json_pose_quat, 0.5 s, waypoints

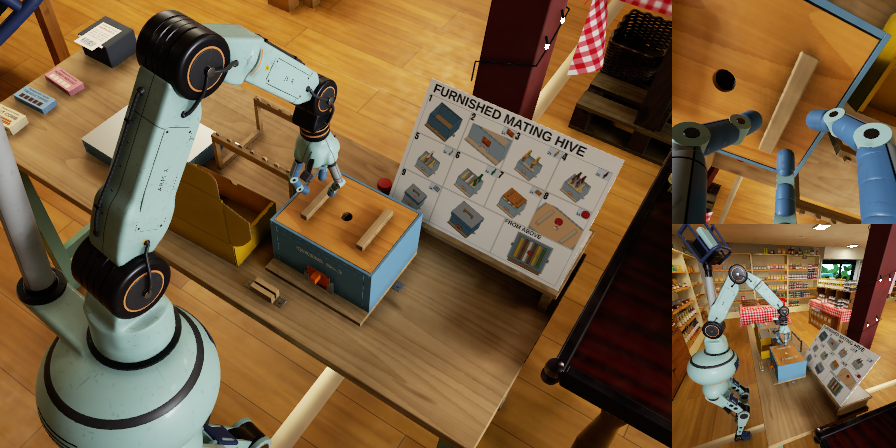R 447 -25 191, 2 -5 -100, 3 100 -5, 43, tips 0 -31 146, 27 16 147, -22 14 147. Base. Camera -295 -681 1284, 48 40 -78, 64 -77 0
{"arm": {"position": [0.447, -0.025, 0.191], "rotation": [0.009, 0.016, 0.999, -0.027], "gripper": 0.043, "thumb": [0.000, -0.031, 0.146], "index": [0.027, 0.016, 0.147], "middle": [-0.022, 0.014, 0.147]}, "base": [0.000, 0.000, 0.000]}

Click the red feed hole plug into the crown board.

{"arm": {"position": [0.510, -0.028, 0.211], "rotation": [0.153, 0.115, 0.982, -0.004], "gripper": 0.046, "middle": [-0.026, 0.016, 0.147]}}
